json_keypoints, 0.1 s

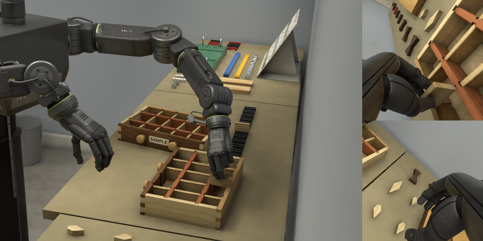R 522 -255 217, 0 1 -100, 96 27 0, 39, tips 13 14 104, 18 65 106, 3 65 105, -10 65 103, -23 67 91. L 676 71 88, 28 8 -96, -30 95 -1, 3, tips 13 -29 105, 21 -44 105, 5 -46 105, -9 -36 47, -18 -35 43. Base. Camera 1162 -1037 720, -45 81 -38, 87 50 4
{"right": {"points": [522.3, -255.8, 337.3, 494.2, -263.0, 217.3, 550.6, -247.0, 217.4], "thumb": [12.5, 13.6, 104.3], "index": [17.8, 64.8, 105.6], "middle": [2.9, 65.0, 105.4], "ring": [-10.5, 65.5, 102.6], "little": [-23.0, 67.1, 91.3]}, "left": {"points": [641.6, 61.3, 203.0, 672.3, 81.7, 88.2, 679.3, 59.7, 88.5], "thumb": [12.8, -29.1, 104.7], "index": [21.2, -43.8, 105.4], "middle": [4.9, -45.7, 105.4], "ring": [-8.5, -35.7, 46.9], "little": [-18.3, -34.8, 42.6]}, "base": [0.0, 0.0, 0.000]}

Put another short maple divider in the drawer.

{"right": {"points": [522.5, -255.5, 337.3, 494.4, -262.8, 217.3, 550.7, -246.9, 217.4], "thumb": [12.4, 13.8, 104.3], "index": [17.8, 65.1, 105.6], "middle": [2.9, 64.1, 105.4], "ring": [-10.4, 65.5, 102.5]}, "left": {"points": [636.0, 60.0, 198.0, 671.0, 80.0, 84.6, 677.1, 61.0, 84.8], "thumb": [16.1, -45.5, 98.7], "index": [17.7, -33.7, 100.9], "middle": [4.3, -38.1, 101.3], "ring": [-8.8, -35.1, 47.5], "little": [-18.1, -34.8, 42.6]}, "base": [0.0, 0.1, 0.000]}
